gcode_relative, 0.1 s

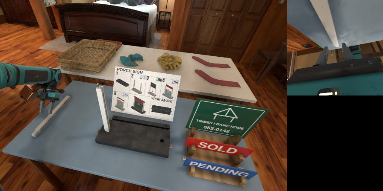R 585 195 73, -67 0 -74, 0 -100 0, 44. Camera 121 -453 728, 75 11 -65, 18 -98 5

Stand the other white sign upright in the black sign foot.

G91 G1 X-0.3 Y0.4 Z-15.4
